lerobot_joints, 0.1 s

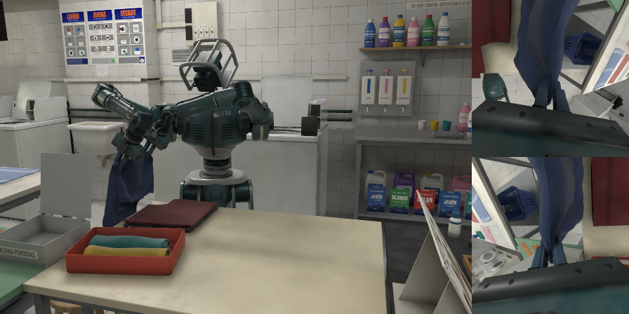R joints 128 41 -130 99 102 -105 -117, 430 -340 1040, -19 -53 -83, 26 79 -56, 10. L joints 119 -15 -101 89 130 -39 73, 255 -276 1041, -17 -55 -82, -25 -78 57, 11. Torso joints 372. Base. Camera 1923 98 1397, -98 0 -22, 0 100 -2
{"right_j1.pos": 127.8, "right_j2.pos": 41.1, "right_j3.pos": -130.3, "right_j4.pos": 99.5, "right_j5.pos": 101.6, "right_j6.pos": -105.0, "right_j7.pos": -116.7, "right_grip.pos": 9, "left_j1.pos": 119.3, "left_j2.pos": -15.3, "left_j3.pos": -101.2, "left_j4.pos": 88.7, "left_j5.pos": 129.9, "left_j6.pos": -39.2, "left_j7.pos": 73.3, "left_grip.pos": 10, "t1.pos": 372.1, "forward.pos": 0.0, "left.pos": 0.0, "turn_left.pos": 0.0}

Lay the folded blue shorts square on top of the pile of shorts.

{"right_j1.pos": 125.6, "right_j2.pos": 38.6, "right_j3.pos": -129.3, "right_j4.pos": 98.3, "right_j5.pos": 102.3, "right_j6.pos": -104.1, "right_j7.pos": -115.0, "right_grip.pos": 5, "left_j1.pos": 118.7, "left_j2.pos": -13.0, "left_j3.pos": -102.5, "left_j4.pos": 91.6, "left_j5.pos": 128.9, "left_j6.pos": -38.4, "left_j7.pos": 73.2, "left_grip.pos": 5, "t1.pos": 372.2, "forward.pos": -0.1, "left.pos": -0.1, "turn_left.pos": 0.0}
